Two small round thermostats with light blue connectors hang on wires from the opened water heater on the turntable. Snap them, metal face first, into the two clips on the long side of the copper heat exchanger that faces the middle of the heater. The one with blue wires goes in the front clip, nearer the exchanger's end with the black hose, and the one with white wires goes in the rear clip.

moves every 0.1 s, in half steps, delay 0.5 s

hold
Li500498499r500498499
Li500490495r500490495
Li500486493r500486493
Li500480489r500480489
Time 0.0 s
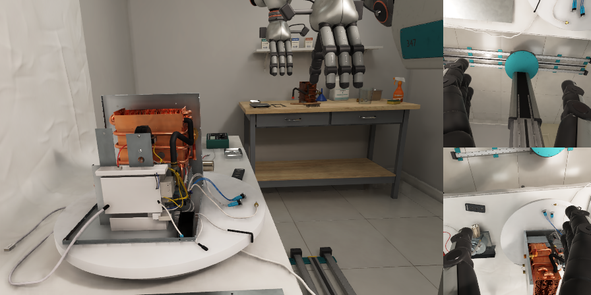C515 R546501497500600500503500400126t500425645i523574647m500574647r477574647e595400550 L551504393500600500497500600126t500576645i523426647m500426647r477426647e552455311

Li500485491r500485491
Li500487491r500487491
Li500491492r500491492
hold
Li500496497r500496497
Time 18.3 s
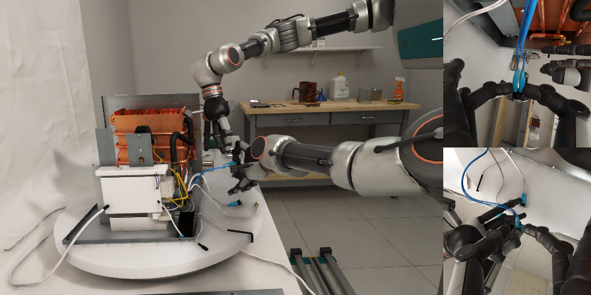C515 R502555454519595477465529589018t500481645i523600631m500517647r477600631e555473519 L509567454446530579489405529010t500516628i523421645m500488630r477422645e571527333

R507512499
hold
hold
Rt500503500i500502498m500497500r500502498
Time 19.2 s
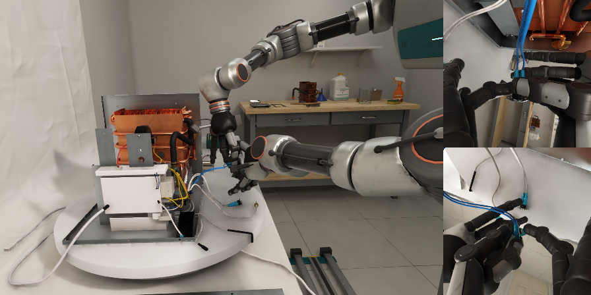C515 R506564453518595476466529589018t500481645i523600631m500517647r477600631e556478519 L509567454446530579489405529010t500516628i523421645m500488630r477422645e571527333

Rt500502500m500497500
Rt500503499i500502498m500494497r500502498
Rt500505497i500499501m500491495r500499501
Ri500496503r500496503
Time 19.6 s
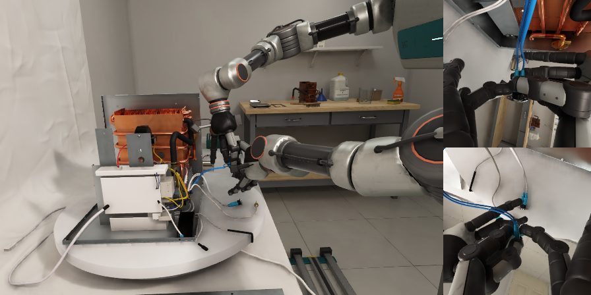C515 R506564453518595476466529589006t500486645i523600632m500510647r477600632e556478519 L509567454446530579489405529010t500516628i523421645m500488630r477422645e571527333

Rt500507497i500495504m500490496r500495504
Ri500495504r500495504
Rt500506498i500494504r500494504
Ri500496503r500496503
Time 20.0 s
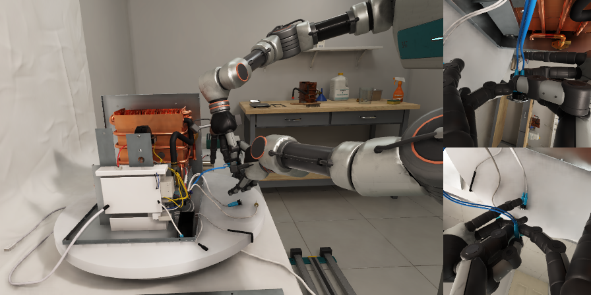C515 R506564453518595476466529589003t500488645i523599632m500509647r477599632e556478519 L509567454446530579489405529010t500516628i523421645m500488630r477422645e571527333

hold
Ri500497502r500497502
Ri500499500r500499500
R500500503
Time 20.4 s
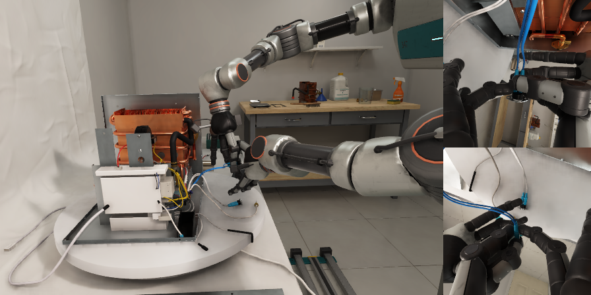C515 R506564453518595476466529590002t500488645i523594636m500508647r477594636e556478519 L509567454446530579489405529010t500516628i523421645m500488630r477422645e571527333

Ri500499500r500499500
Ri500496502r500496502
Ri500494503r500494503
Rt500511496i500496502m500484493r500496502 Lt500496498m500506497
Rt500517492m500475486 Lt500501500m500501500
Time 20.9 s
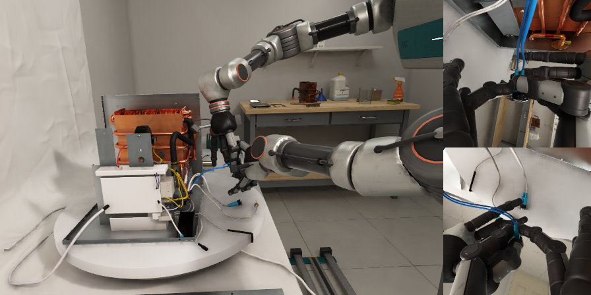C515 R506564453518595476466529589002t500488645i523589640m500508647r477589640e556478519 L509567454446530579489405529010t500516628i523421645m500488630r477422645e571527333

Rt500520490i500497502m500472483r500497502 Lm500499500
Ri500495502r500495502 Lt500502500m500499500
Ri500495503r500495503 Lt500502500m500498500
Rt500518491i500496502r500496502 Lt500503500m500497500
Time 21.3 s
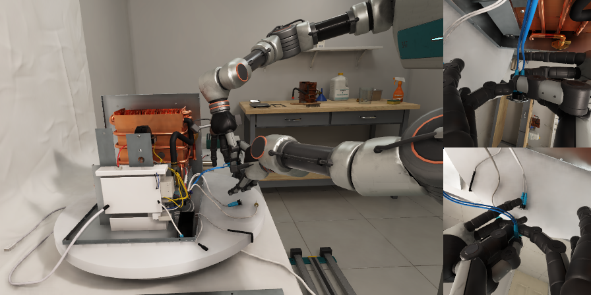C515 R506564453518595476466529589002t500488645i523585641m500508647r477585641e556478519 L509567454446530579489405529010t500516629i523421645m500488630r477422645e571527333

Lt500504500i500490495m500494500r500490495
Li500484491m500495500r500484491
Lt500501500i500484490r500484490
Li500487491r500486490
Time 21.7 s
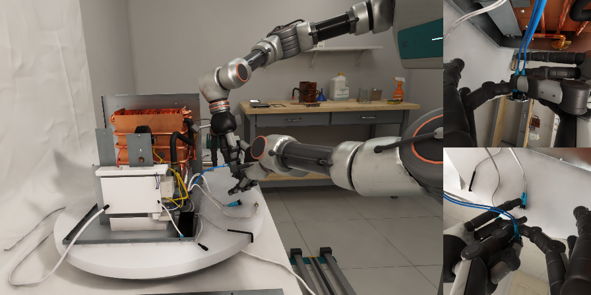C515 R506564453518595476466529590000t500489644i523581643m500507647r477581643e556478519 L509567454446530579489405529014t500518629i523421645m500486631r477422645e571527333

L506496492i500490492m500499500r500490492
L517490477
L524486463499500498500i500496496r500496497e529502464
L526486456e533502458
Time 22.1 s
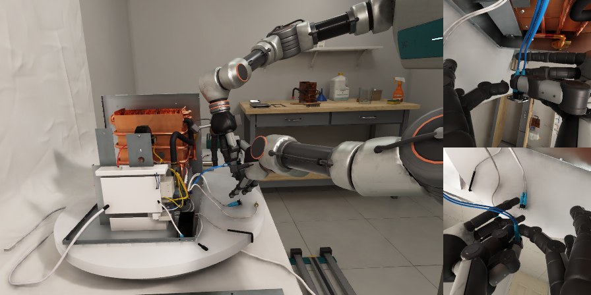C515 R506564453518595476466529589000t500489644i523579645m500507647r477579645e556478519 L509567454446530579489405529022t500521629i523411639m500481631r477411640e571527333

L526488454497500497500i500498499r500498499e530496455
L526490451496500495500i500499500e532492454
L527490445495500494500e535490451
R500500500 L530490437492500494500i500501501e539486447
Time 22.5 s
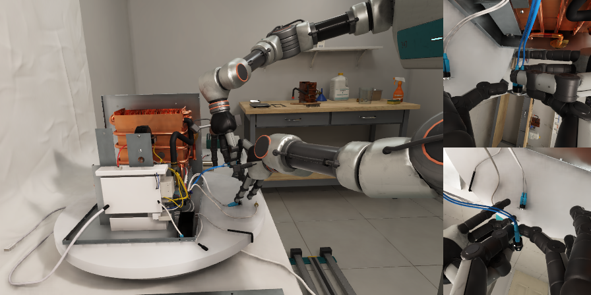C515 R506564453518595476466529589000t500489644i523579645m500507647r477579645e556478519 L511565451447531579488405529023t500521629i523399631m500480631r477400631e573527331

R500492494504494505500 L528488428491500492500e533472440
R501478489512484514500 L523482419489500491500
R500470484516478518500 L512472413488500489500
R500470484516476518500 L500460412485502486500
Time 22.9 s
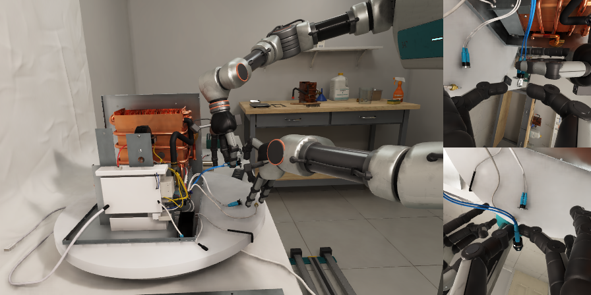C515 R506564453518595476466529589000t500489644i523579645m500507647r477579645e556478520 L517563440447535578485406532023t500521629i523397629m500480631r477397629e580526321

R498472486516474518500 L487448415483502486500
R495472488517474520500 L479438421483500486500
R496476490517476520500 L471428430481500485500
R499476487517476520500 L464420444480500483500
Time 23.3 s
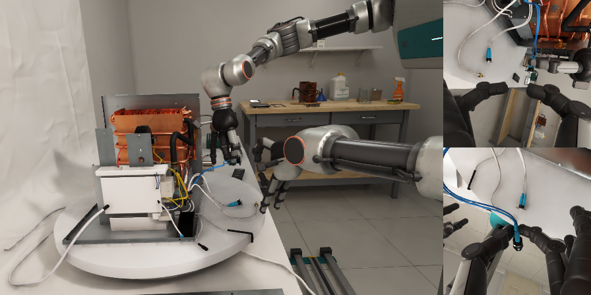C515 R506561452513598483457521588000t500489644i523579645m500507647r477579645e556476519 L523559423450544574479411540023t500521629i523398629m500480631r477397629e587520308

R498478489517474520500e493468482 L456414467480500483500
R496480490516474518500 L445410492479500481500
R496482490516476518500 L434412510479500481500e417478545
R495484491517476520500 L428414520480500483500t500501500
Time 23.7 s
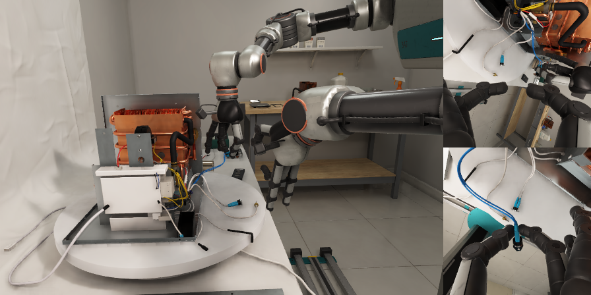C515 R505555449501600497439503579000t500489644i523579645m500507647r477579645e554469516 L520547405455559567470419551023t500521629i523398629m500480631r477397629e584501293

R493486492517474520500 L422422526480500483500
R496486493516474518500 L417432532477500483500
R496488493516476518500 L416450544477500483500
R495490494517476520500 L418476558481500485500
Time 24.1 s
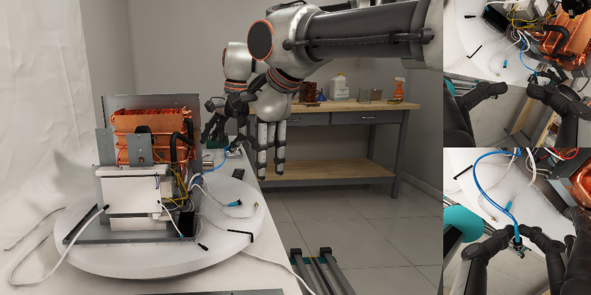C515 R505550447487599507427486567000t500489644i523579645m500507647r477579645e552463513 L512531398463572558461431561023t500521629i523398629m500480631r477397629e575490292

R495492494517474520500e496482483 L424496568485498489500
R493492495516474518500 L435504572486498493500
R496494495514476519500 L447508573488498495500
R496494495516476521500 L455512573490498495500
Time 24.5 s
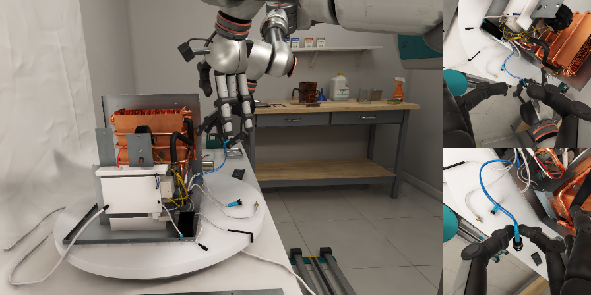C515 R503547445471594515419467549000t500489644i523579645m500507647r477579645e551459509 L496515403474585546453447571024t500522629i523398629m500480631r477397629e555485308

R495496497517474520500 L461516574492498497500
R494498500517474520500 L464520571493498498500
R494500500514476519500 L468520567495500497500
R493502498513480521500 L471524565495500497500
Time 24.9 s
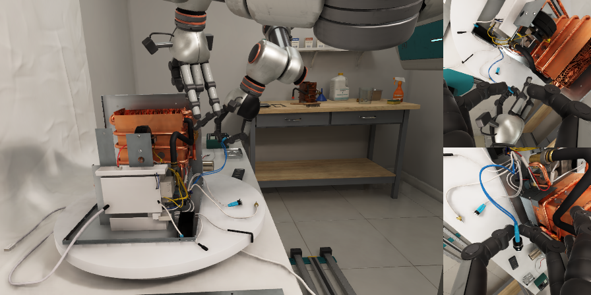C515 R501544444452586520418448525000t500489644i523579645m500507647r477579645e551456506 L479513418484592535449462577024t500522629i523398629m500480631r477397629e539480332

R493504498510486526500e503560516 L480520550494498500500
R493504501503496531500e508586527 L491510523
R493506504499502535500e510580515 L497502505
R493510501497504537500e512576505
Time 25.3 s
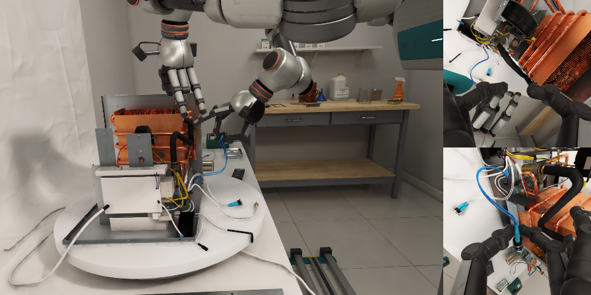C515 R500543443436574519424435502000t500489644i523579645m500507647r477579645e551455504 L471516434488595530447468579024t500522629i523398629m500480631r477397629e532477353

R492514499496504538500e516578500
R490514501496504538500e519578497
R490516504495504536500e522576494
R487518506495504536500e525576492
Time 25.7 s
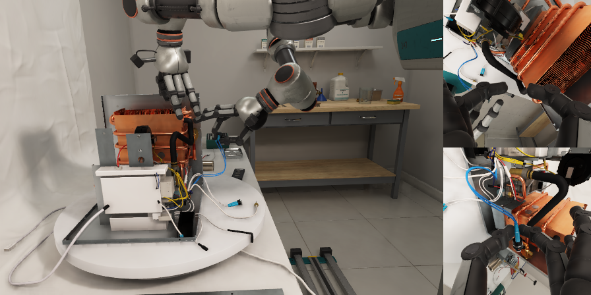C515 R498544443421559518439421493000t500489644i523579645m500507647r477579645e551465506 L467519442489596527446472579024t500522629i523398629m500480631r477397629e531474367

R484518503496504538500e528572486
R483520502497502537500e530570482
R477524504496500535500e531564484
R468528509496494535500e531560484
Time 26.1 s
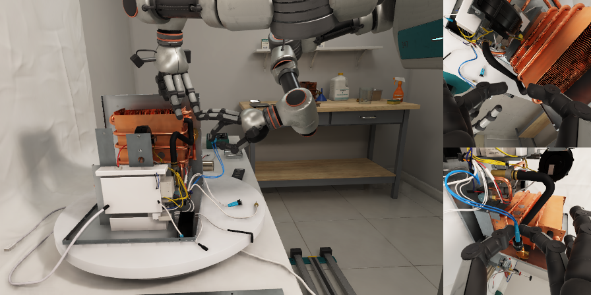C515 R496546443409536519463407497000t500489644i523579645m500507647r477579645e554481506 L467519441489596527446471579024t500522629i523398629m500480631r477397629e531474366

R464530510496490532500e532554482
R461532510495490528500e531550478
R470524508496492520500e524536479
Re512516492
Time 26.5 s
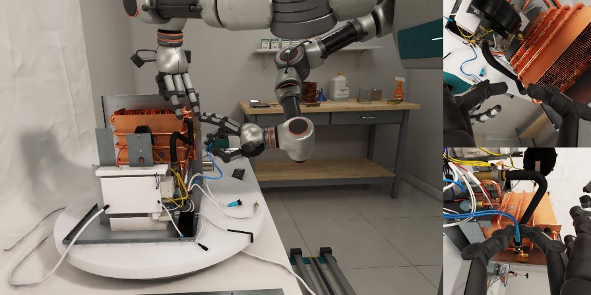C515 R492549444403511520489401500000t500489644i523579645m500507647r477579645e560497503 L467519442489596527446471579024t500522629i523398629m500480631r477397629e531474366

R497502503
R500502503
hold
R497500500t500516492i500499500m500474485r500499500
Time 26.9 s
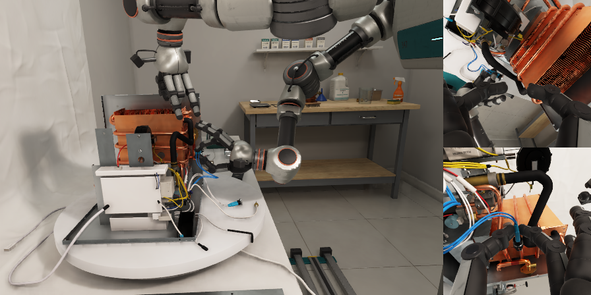C515 R484556446402488515512401503000t500489644i523579645m500507647r477579645e567509498 L467519442489596527446471579024t500522629i523398629m500480631r477397629e531474366

R487500501501500502500t500514494m500477488
R476500500503498503500t500512494m500479489e509514492
R472502501502496506500t500511495m500481490e515520490
R471504506504496505500t500510496m500482492e512518490
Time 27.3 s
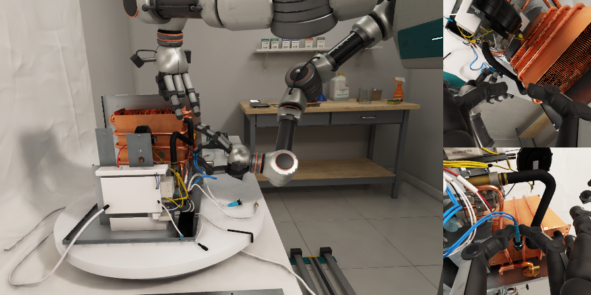C515 R483556446402487514514401504000t500489644i523579645m500507647r477579645e569511497 L467519442489596527446471579024t500522629i523398629m500480631r477397629e531474366

R474506507505496503500m500483492e509512489
R477506507507496502500t500509496m500484492e506510489
R481506506507496502500m500484492e506508489
R484506506507498502500e506506492
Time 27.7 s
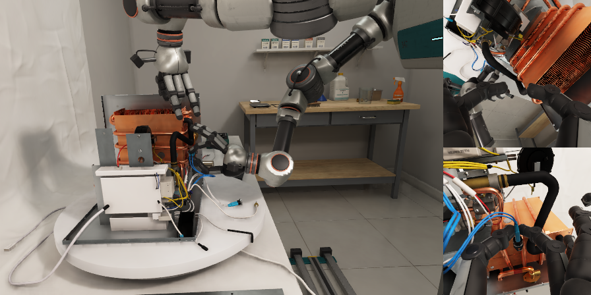C515 R480556446402485513515401503001t500489644i523577645m500508647r477577645e570513496 L467519442489596527446471579024t500522629i523398629m500480631r477397629e531474366

Rm500485493
hold
Rt500507498
hold
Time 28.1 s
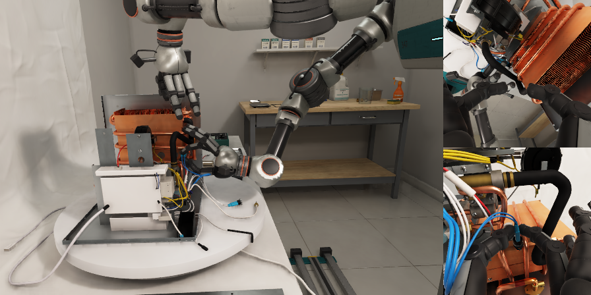C515 R474557448402482509518402499001t500489644i523577645m500508647r477577645e572516493 L467519442489596527446471579024t500522629i523398629m500480631r477397629e531474366

R496502501
R493504501
R490506501499502498500
R486508502499504496500
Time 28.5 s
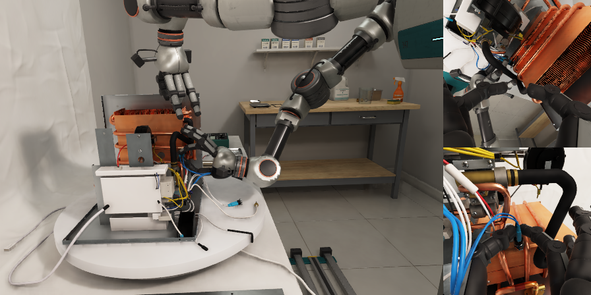C515 R473558448402481508519402497001t500491644i523577645m500509648r477577645e573517492 L467519442489596527446471579024t500522629i523398629m500480631r477397629e531474366

R483508502
R482510500499502496500
R482512500499502496500
hold
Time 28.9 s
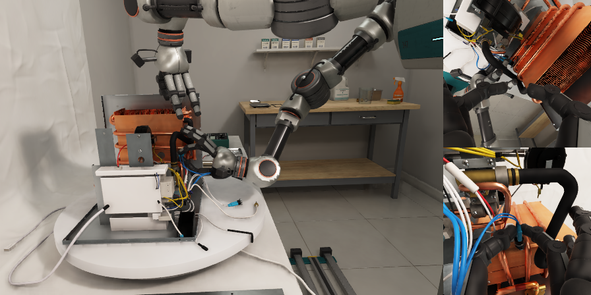C515 R473558448402481508519402497001t500492644i523578645m500510648r477577645e573517492 L468519442489596527446471579024t500522629i523398629m500480631r477397629e531474366

hold
Ri500495503
hold
R495502494502502499500
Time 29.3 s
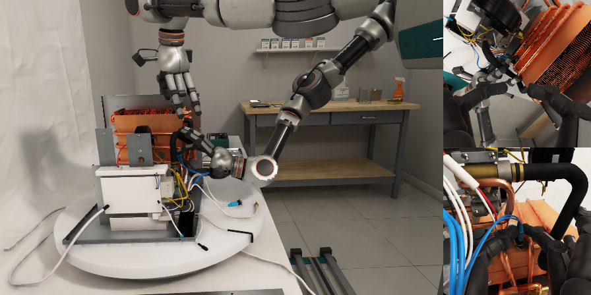C515 R471559450402484511516401497001t500493643i523582643m500512648r477577645e573517491 L468519442488596527446471579024t500522629i523398629m500480631r477397629e531474367

R493504495504500499500
R492504497506498500500
R490506498507498499500
R490506498507498499500e508508491
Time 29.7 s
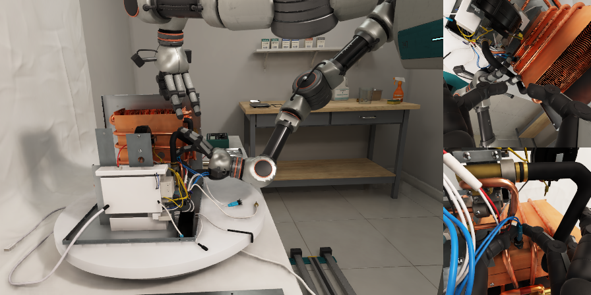C515 R470559450402484511516401497001t500492644i523585641m500511648r477578645e573517490 L468519442489596527446471579024t500522629i523398629m500480631r477397629e531474366

R489506499508498501500
R490508501510498499500i500493504
hold
Ri500493504
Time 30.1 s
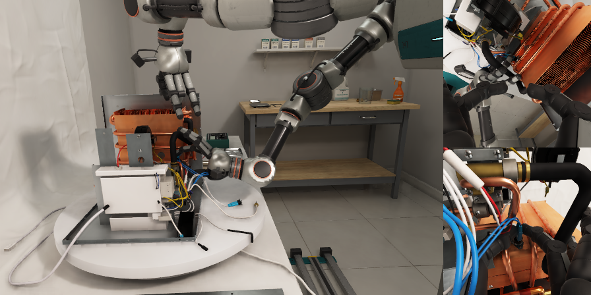C515 R469560450402483509517402495001t500492644i523587640m500511648r477578645e574517489 L468519442489596527446471579024t500522629i523398629m500480631r477397629e531474366

hold
hold
R492506499504502499500i500493504
R489506502
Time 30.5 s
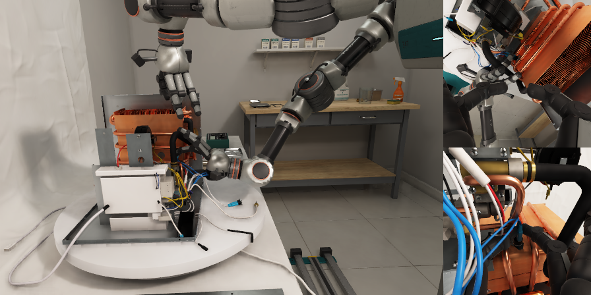C515 R469560450402481506518402492001t500492644i523591638m500511648r477578645e575518488 L468519442488596527446471579024t500522629i523398629m500480631r477397629e531474366

R487506501506502500500
R484506500
R483508502
R480508501504502502500i500493504
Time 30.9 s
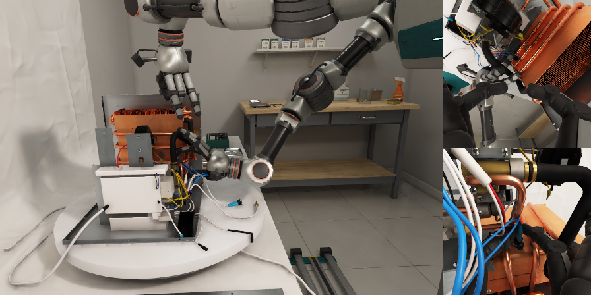C515 R468560450402482506518402491001t500492644i523592637m500511648r477578645e574518488 L468519442488596527446471579024t500522629i523398629m500480631r477397629e531474366

hold
hold
Ri500493504
hold
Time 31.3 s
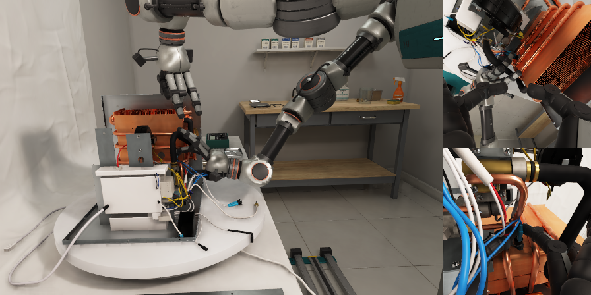C515 R468560450402481506518402490001t500493644i523593636m500511648r477578645e575519486 L468519442488596527446471579024t500522629i523398629m500480631r477397629e531474366

Ri500494504
Rt500505497i500495503m500479490r500501500
R486506502501502502500t500510494i500496503m500470484r500503499
R487506501500504497500t500515491m500463478r500502500
